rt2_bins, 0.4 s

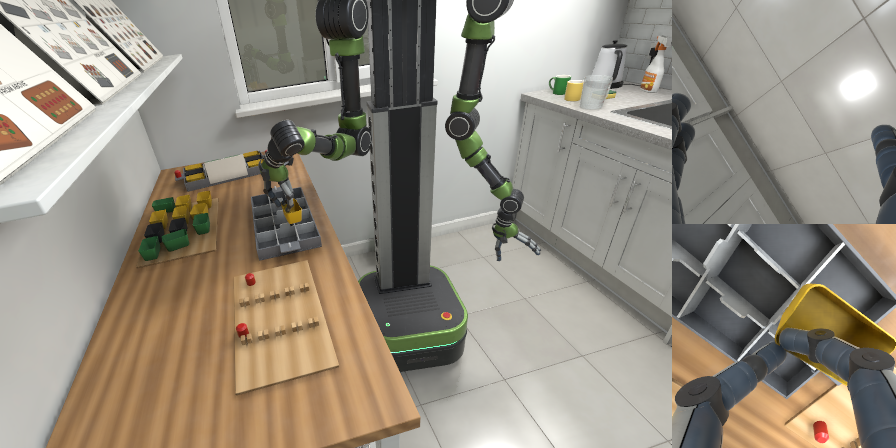R 270 -483 998, -6 -2 -100, 58 82 -5, 11, tips 0 -7 145, 12 6 144, -12 37 147. L 196 383 596, 29 41 -87, -50 -71 -50, 126, tips 0 75 145, 12 -74 147, -12 -74 147. Base. Camera 1309 -353 1539, -85 3 -53, 10 99 -10

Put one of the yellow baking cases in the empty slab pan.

0 131 146 115 128 128 128 255 128 128 128 128 128 128 128 128 128 128 128 128 128 128 128 0 128 128 128 128 128 128 128 128 128 128 128 128
